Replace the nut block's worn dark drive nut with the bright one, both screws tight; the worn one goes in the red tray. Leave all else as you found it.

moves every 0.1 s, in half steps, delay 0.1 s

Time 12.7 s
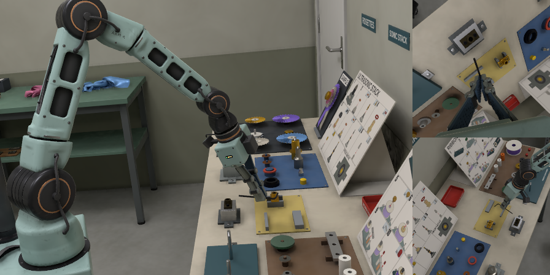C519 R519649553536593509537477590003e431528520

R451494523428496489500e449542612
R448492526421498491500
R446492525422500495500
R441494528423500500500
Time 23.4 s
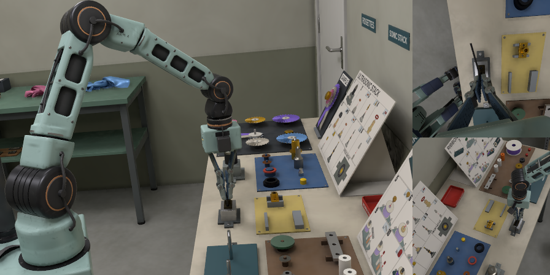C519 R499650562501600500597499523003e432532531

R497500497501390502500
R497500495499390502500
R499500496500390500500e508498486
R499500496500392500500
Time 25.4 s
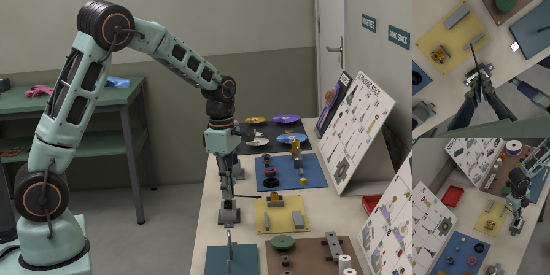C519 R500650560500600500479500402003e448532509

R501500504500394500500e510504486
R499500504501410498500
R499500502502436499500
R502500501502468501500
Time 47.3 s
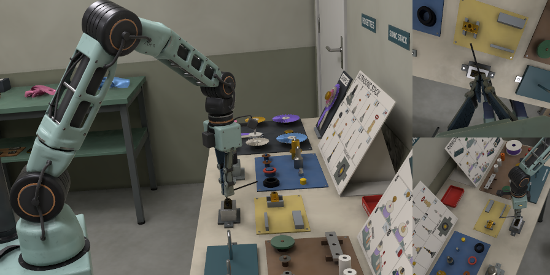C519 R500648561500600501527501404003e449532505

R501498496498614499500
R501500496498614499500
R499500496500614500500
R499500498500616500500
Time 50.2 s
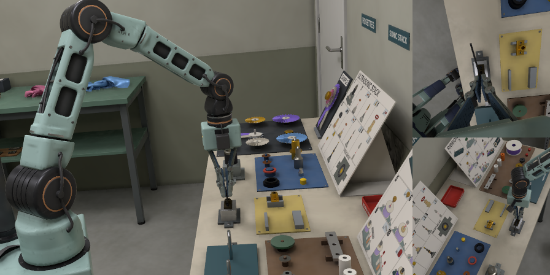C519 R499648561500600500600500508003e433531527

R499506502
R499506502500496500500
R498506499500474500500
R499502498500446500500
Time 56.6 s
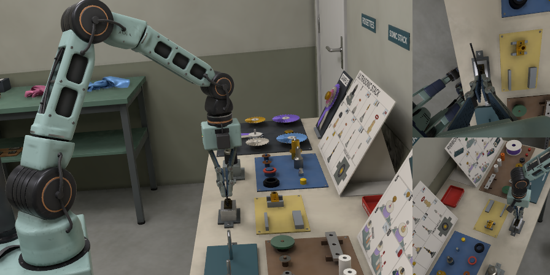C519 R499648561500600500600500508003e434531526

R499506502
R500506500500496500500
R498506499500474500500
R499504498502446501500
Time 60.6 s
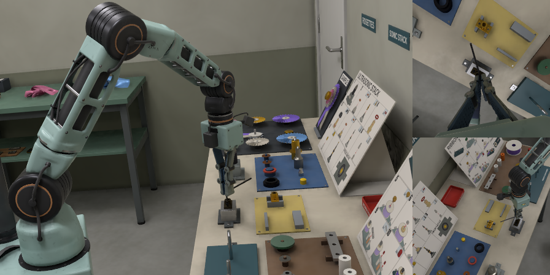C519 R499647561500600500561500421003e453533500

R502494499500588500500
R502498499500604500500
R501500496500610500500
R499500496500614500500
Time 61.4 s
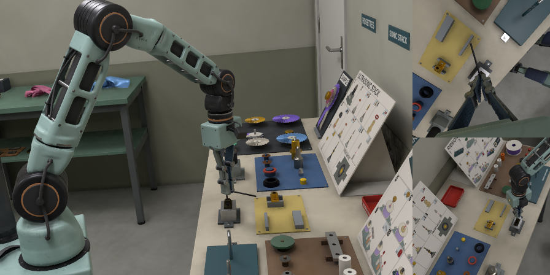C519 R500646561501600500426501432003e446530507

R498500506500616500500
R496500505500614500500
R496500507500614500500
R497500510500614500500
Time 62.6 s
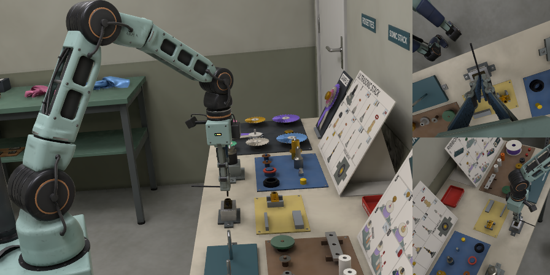C519 R498646567500600500536500593003e438531523

R502504509501614498500
R503506505501614498500
R503506505500614500500
R503502503500614500500
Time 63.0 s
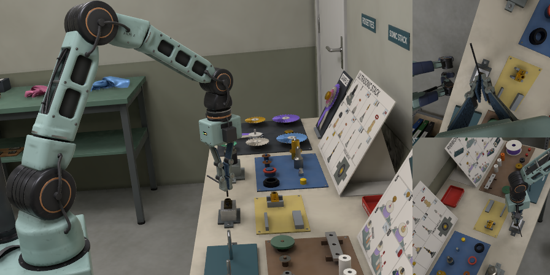C519 R499647568500600501590499544003e436532526

R504500501498614499500
R502500501500610500500
R502508501500588500500
R502512499500564500500
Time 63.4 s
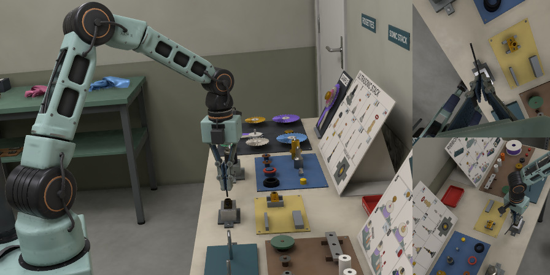C519 R500647569500600501593500464003e433533531

R500510500500534500500
hold
R500500500
R500498500500500500500
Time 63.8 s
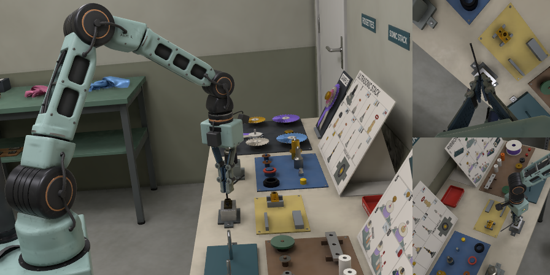C519 R500649569500600501583500444003e433534533

R500500500
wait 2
R500502500
R500504500
R500506500
R500506500500490500500
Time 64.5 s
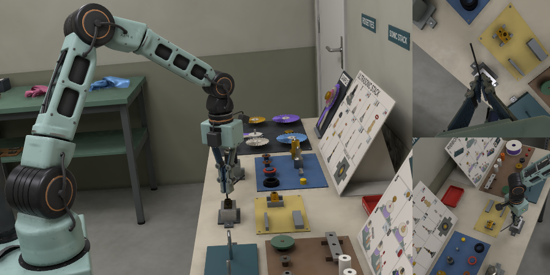C519 R500649569500600501583500444003e433534534

R500506500500478500500
R498506499500458500500
R498506499500444500500
R499506498500460500500
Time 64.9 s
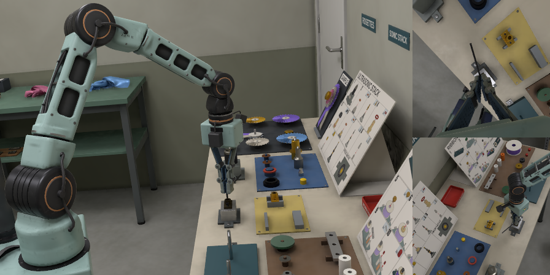C519 R499649569500600501591500459003e434534533

hold
hold
R501502498
hold
R500500500
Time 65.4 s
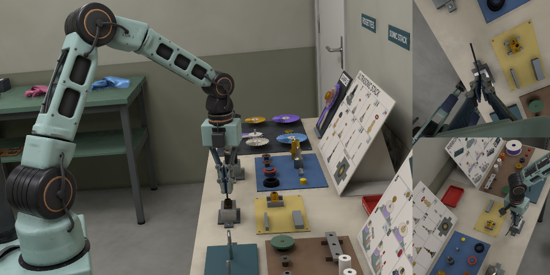C519 R499649569500600501597500476003e434533531

hold
R500502500
R500504500500494500500
R498504499500470500500
R498504499500446500500
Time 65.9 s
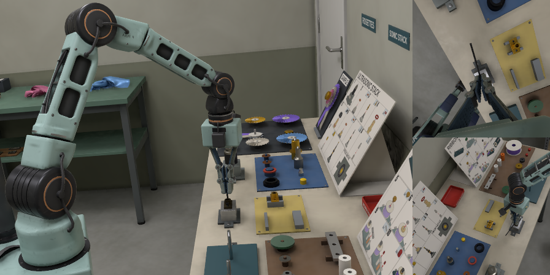C519 R500649569500600501597500477003e434533532

R496504499499432502500
R496504499499430502500
R497504497500430500500
R497504497500428500500
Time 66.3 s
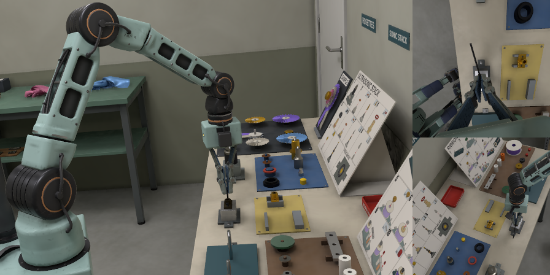C519 R499649569500600500596499528003e436533528

R499504498499430502500
R499502498499436502500
R499500498500460500500
hold
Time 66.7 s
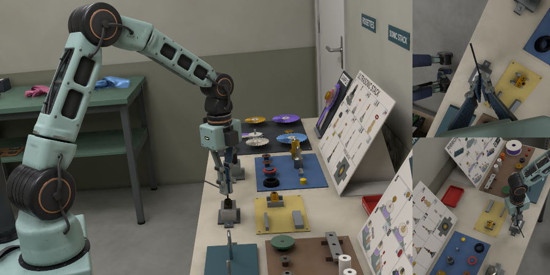C519 R499650568500600500571499570003e438532526

hold
R501502498499474502500
R499502498499444502500
R499502498500416500500
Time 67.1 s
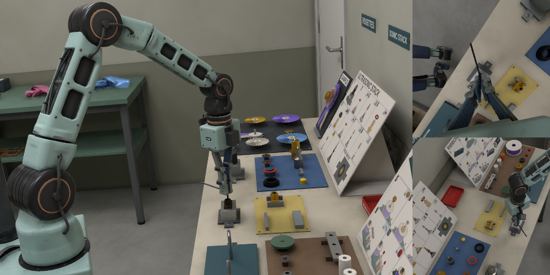C519 R499650568500600500559500581003e439532525

R499502496500398500500
R501502496500390500500
R501502496499388502500
R503502497500390500500
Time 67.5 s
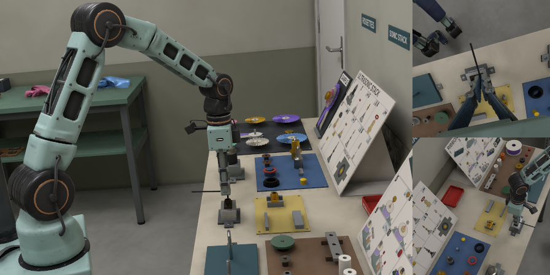C519 R498650568500600500487500599003e442532521

R503502497500388500500
R503502497500388500500
R504502499500388500500
R504502499500390500500
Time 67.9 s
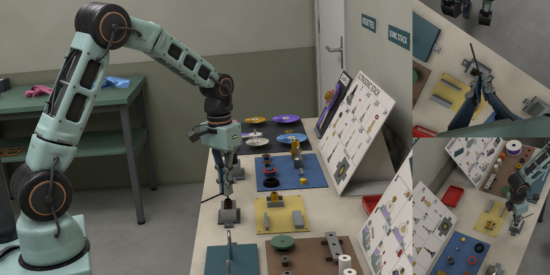C519 R499650567500600500417500556003e445532516

R504502499500386500500
R504502501500386500500
R504502501500386500500
R503502503500388500500
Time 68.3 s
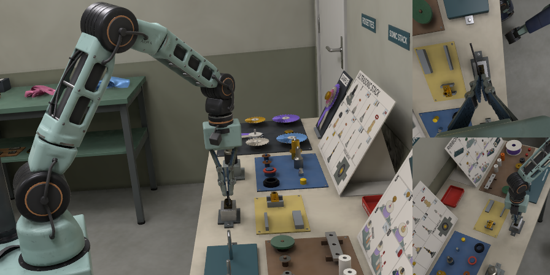C519 R500650567500600500403500475003e449533512

R503502503502388501500
R501502502502388501500
R501502504502386501500
R501502504500388500500
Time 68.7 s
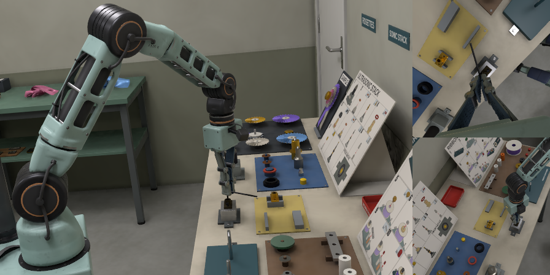C519 R500650567500600500445500416003e452535509

R499502504500386500500
R499502504502388501500
R499502504502392501500
R498502501502412501500
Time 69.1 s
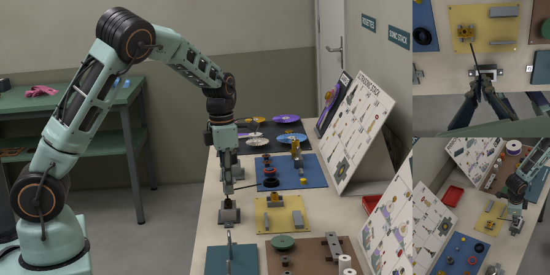C519 R500650568500600500536500407003e459538503

R498502501500438500500
R499502502500466500500
R500502500
hold
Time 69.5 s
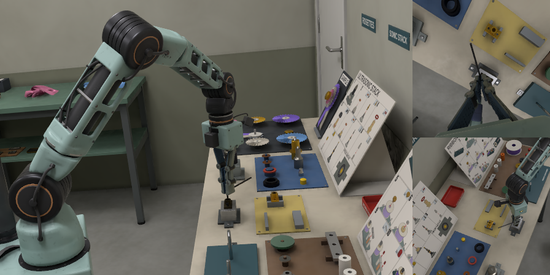C519 R500650568500600500569500427003e460539501

hold
R500496500500506500500
R500490500500518500500
R500490500500548500500
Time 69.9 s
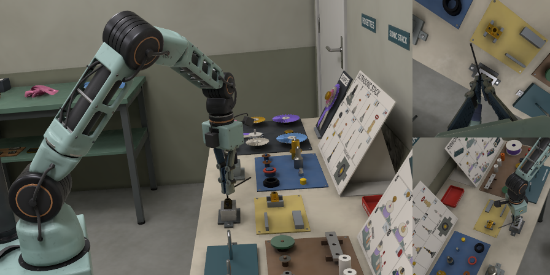C519 R500650568500600500568500427003e460539501

R501494498500578500500
R501498498500600500500
R501500498500608500500
R501500498498614499500
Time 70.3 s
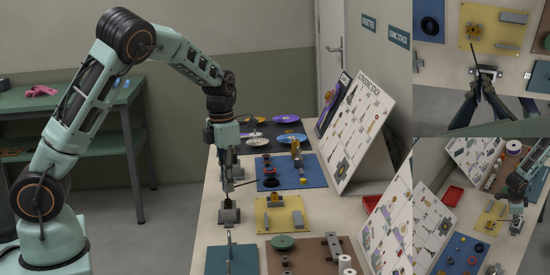C519 R500649568500600501523501403003e456536503

R501500496498612499500
R501498496500614500500
R499500498500614500500
R497500497500614500500
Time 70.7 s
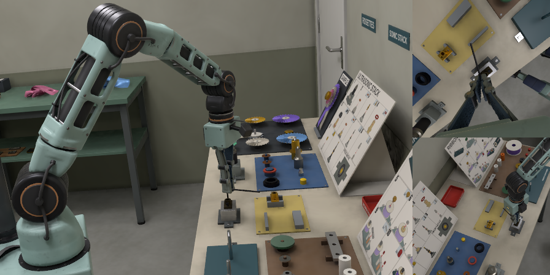C519 R500648567500600500441501420003e451534509

R496500499498614499500
R496500499498612499500
R498500499500614500500
R498500499500614500500
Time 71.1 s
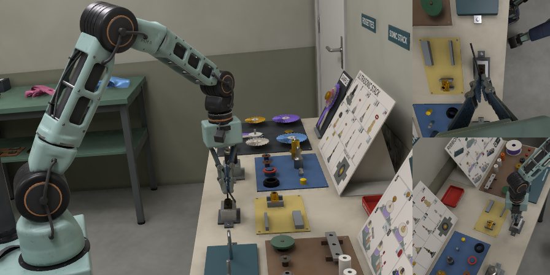C519 R499649567501600500400501492003e447533513

R496500501500616500500
R498500501498614499500
R498500501498616499500
R497500503500616500500
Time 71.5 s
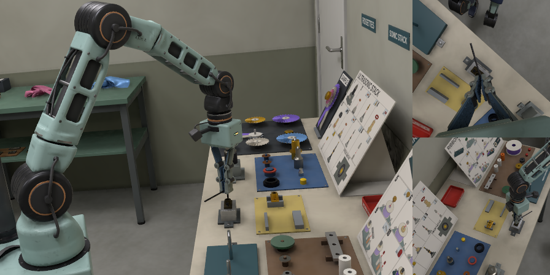C519 R499648567500600500429501570003e443532517

R497500503501616498500
R499500502500616500500
R501500504500612500500
R501500504500614500500
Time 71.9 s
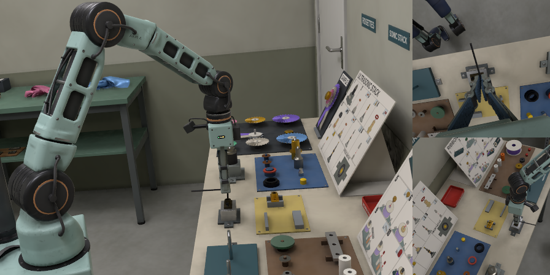C519 R498648568500600500508500600003e440532522

R501500502498616499500
R501500502500614500500
R501500502501610498500
R502502501500588500500
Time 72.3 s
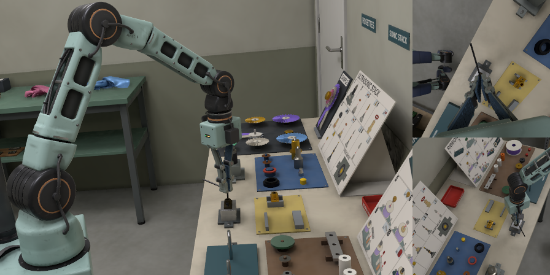C519 R499648569500600500587500550003e436532527

R502502501500564500500
R502502501500534500500
hold
R500500500500502500500
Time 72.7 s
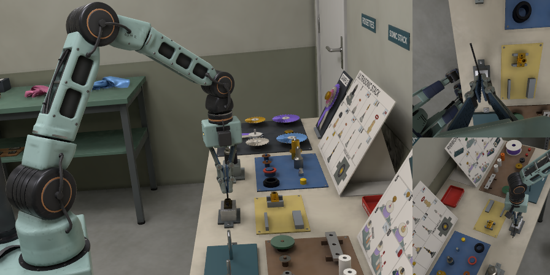C519 R499649569500600501599500512003e436533529

hold
hold
hold
R500502500
R500506500
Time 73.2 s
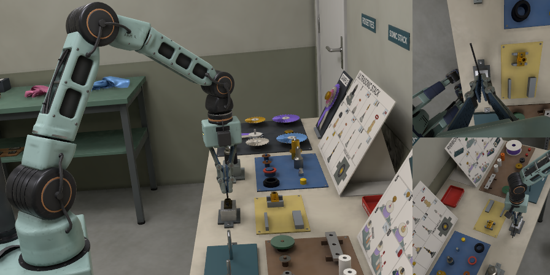C519 R499649569500600501599500512003e436533529

R500508500500496500500
R500506500500472500500
R498504499500444500500
R497502497500418500500
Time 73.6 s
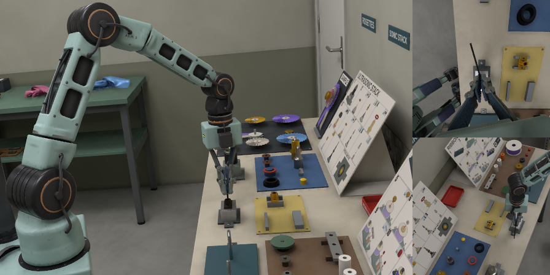C519 R499650569500600500596500526003e436533529

R497502497500400500500
R497502497499390502500
R499502496499388502500
R499502496499392502500
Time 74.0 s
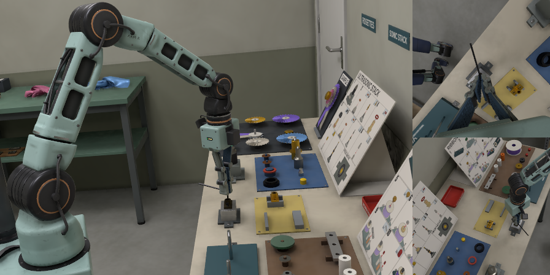C519 R499650568500600500553500585003e439532525

R501502496500388500500
R501502496500388500500
R503502497500388500500
R503502497500388500500
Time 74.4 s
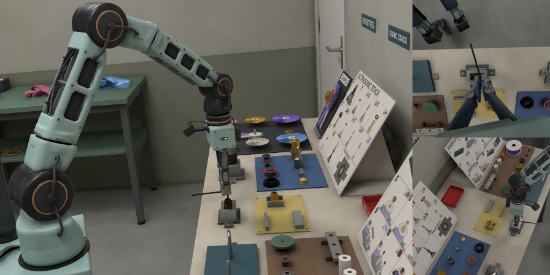C519 R498650567501600500473500596003e442532521

R503502497500388500500
R505502497500390500500
R504502499500388500500
R504502499500390500500
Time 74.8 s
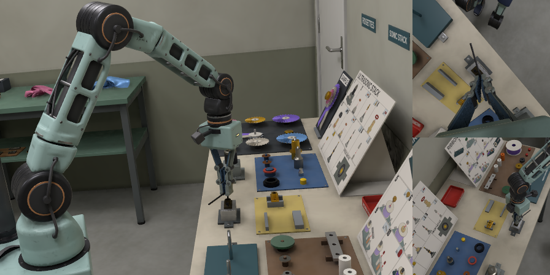C519 R499650567501600500410500543003e445532516

R504502501500390500500
R504502501500388500500
R503502503500388500500
R503502503500388500500
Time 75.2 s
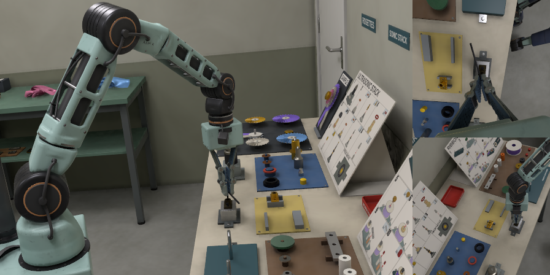C519 R500650567501600500407500462003e449533512

R503502503500390500500
R501502502502388501500
R501502504502388501500
R501502504500390500500
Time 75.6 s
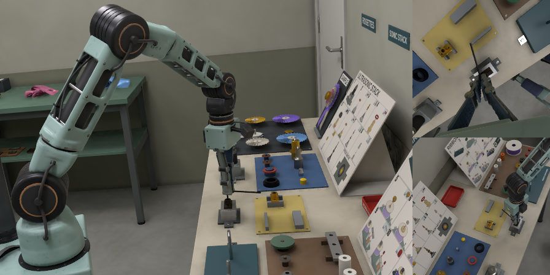C519 R500650567500600500466500406003e453535507

R499502504500390500500
R499502504502390501500
R497502503502392501500
R498502501500410500500
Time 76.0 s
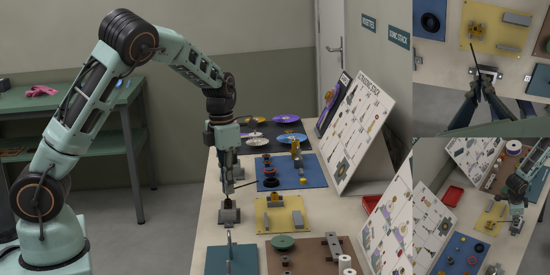C519 R500650568500600500546500411003e458538503

R498500501499436502500
R500500500499466502500
hold
hold
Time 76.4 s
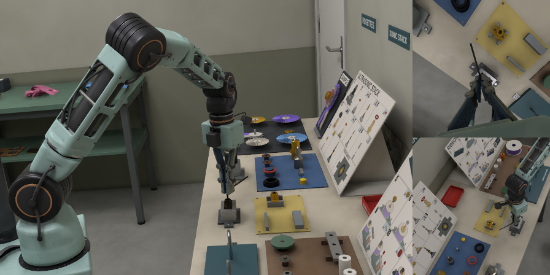C519 R500650568500600500577500437003e462540499

R500496500500506500500
R500490500500518500500
R501490498500546500500
R501494498500578500500
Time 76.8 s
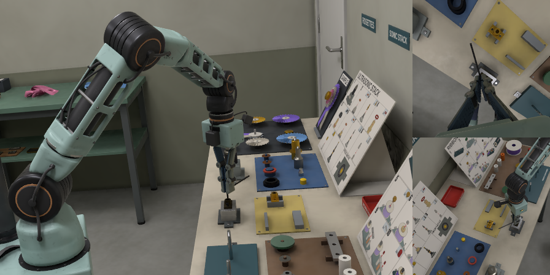C519 R500649568500600500570500429003e461540500

R501498498500600500500
R501500498500610500500
R501500498498616499500
R501500496498618499500
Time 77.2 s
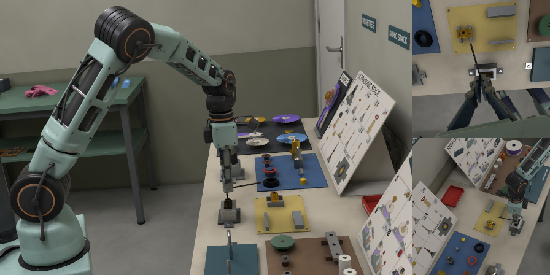C519 R500648568500600501501501400003e456536504

R499500496500618500500
R499500496501620498500
R499500498498616499500
R496500499498616499500
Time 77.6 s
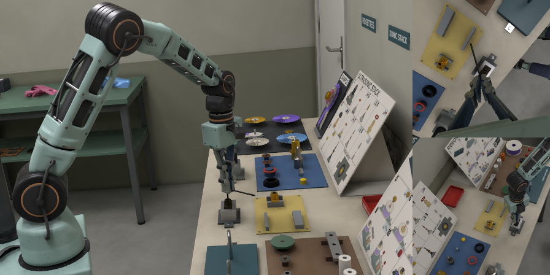C519 R500648567501600500423501436003e451534509

R496500499500618500500
R496498499500616500500
R498498499500620500500
R498500501500620500500
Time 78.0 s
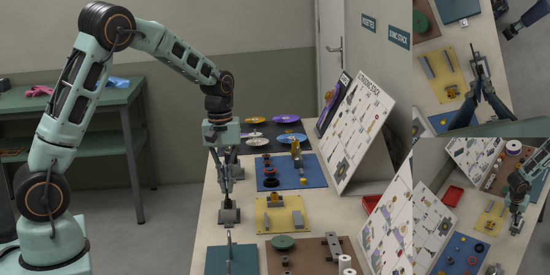C519 R499648567501600500402501519003e446532513

R498502501500618500500
R498500501498620499500
R497500503498618499500
R497500503500616500500
